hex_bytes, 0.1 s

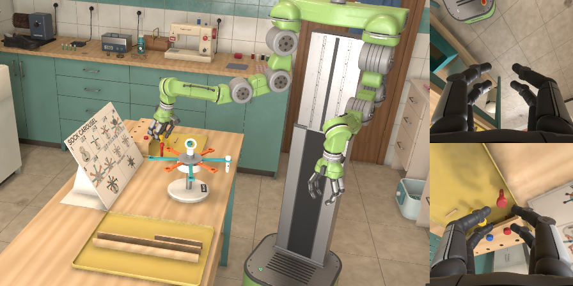R -193 840 1829, -18 97 15, -63 1 -78, 34, tips 18 -25 147, 18 25 147, -18 24 146, -18 -25 147. L 437 807 1324, 0 100 0, 69 0 -72, 35, tips 18 26 147, 18 -25 147, -18 -26 147, -18 26 147. Base. Camera 1809, 3 43 90, 100 -7 0

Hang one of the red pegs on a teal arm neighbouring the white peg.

800800800800800800BAE800800800800800800800800800800800800800800800800800800B93800800800800800800800800800800800800800800800
